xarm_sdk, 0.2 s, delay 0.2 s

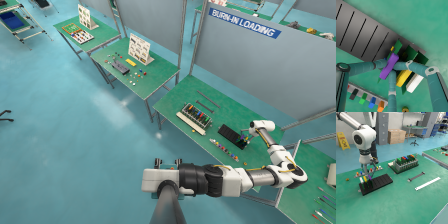R 372 -713 117, 0 0 -100, -64 -77 0, 12, tips 0 -17 200, 5 6 200, -10 6 198. Base. Camera 39 -12 1197, 47 2 -88, 3 -100 -1
arm.set_servo_cartesian([372.4, -713.1, 116.9, -179.9, 0.0, -39.6])
arm.set_gripper_position(56)
arm.move_thumb(0.0, -17.2, 199.9)
arm.move_index(5.3, 5.7, 200.1)
arm.move_middle(-9.6, 6.3, 198.3)
base.move(0.0, 0.0, 0.0)

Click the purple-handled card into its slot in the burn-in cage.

arm.set_servo_cartesian([372.6, -713.4, 127.7, -179.9, 0.0, -39.6])
arm.set_gripper_position(90)
arm.move_thumb(0.0, 7.2, 190.0)
arm.move_index(-20.9, -12.9, 184.8)
arm.move_middle(13.3, -7.8, 187.1)
